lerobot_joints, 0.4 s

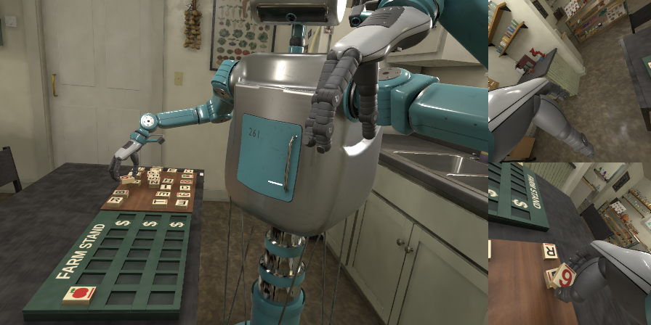R joints -50 46 48 99 88 -48 -40, 248 -580 832, 0 0 -100, 100 9 0, 45, tips 15 17 124, 21 77 125, 4 77 125. L joints 68 73 -18 131 83 -105 46, 387 339 1183, 0 0 -100, -100 0 0, 96, tips 15 12 123, 21 -106 124, 4 -106 125. Torso joints 320. Base. Camera 709 509 1234, -68 -69 -27, -73 68 9
{"right_j1.pos": -49.5, "right_j2.pos": 45.5, "right_j3.pos": 47.9, "right_j4.pos": 99.1, "right_j5.pos": 87.7, "right_j6.pos": -47.7, "right_j7.pos": -40.1, "right_grip.pos": 47, "right_thumb_x.pos": 15.3, "right_thumb_y.pos": 17.0, "right_thumb_z.pos": 124.4, "right_index_x.pos": 20.9, "right_index_y.pos": 77.1, "right_index_z.pos": 125.3, "right_middle_x.pos": 3.7, "right_middle_y.pos": 77.3, "right_middle_z.pos": 125.1, "left_j1.pos": 67.5, "left_j2.pos": 73.3, "left_j3.pos": -17.7, "left_j4.pos": 130.6, "left_j5.pos": 82.8, "left_j6.pos": -105.2, "left_j7.pos": 45.7, "left_grip.pos": 100, "left_thumb_x.pos": 15.2, "left_thumb_y.pos": 12.0, "left_thumb_z.pos": 123.1, "left_index_x.pos": 21.2, "left_index_y.pos": -105.7, "left_index_z.pos": 124.2, "left_middle_x.pos": 4.1, "left_middle_y.pos": -106.2, "left_middle_z.pos": 125.3, "t1.pos": 319.9, "forward.pos": 0.0, "left.pos": 0.0, "turn_left.pos": 0.0}

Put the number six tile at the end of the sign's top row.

{"right_j1.pos": -41.4, "right_j2.pos": 54.6, "right_j3.pos": 39.2, "right_j4.pos": 94.5, "right_j5.pos": 101.8, "right_j6.pos": -63.6, "right_j7.pos": -73.5, "right_grip.pos": 32, "right_thumb_x.pos": 15.4, "right_thumb_y.pos": 26.7, "right_thumb_z.pos": 122.4, "right_index_x.pos": 20.9, "right_index_y.pos": 70.6, "right_index_z.pos": 124.3, "right_middle_x.pos": 4.2, "right_middle_y.pos": 72.8, "right_middle_z.pos": 124.0, "left_j1.pos": 67.6, "left_j2.pos": 73.3, "left_j3.pos": -17.7, "left_j4.pos": 130.6, "left_j5.pos": 82.8, "left_j6.pos": -105.3, "left_j7.pos": 45.6, "left_grip.pos": 100, "left_thumb_x.pos": 15.2, "left_thumb_y.pos": 12.0, "left_thumb_z.pos": 123.1, "left_index_x.pos": 21.2, "left_index_y.pos": -105.7, "left_index_z.pos": 124.2, "left_middle_x.pos": 4.1, "left_middle_y.pos": -106.2, "left_middle_z.pos": 125.3, "t1.pos": 319.8, "forward.pos": -0.1, "left.pos": -0.1, "turn_left.pos": 0.0}
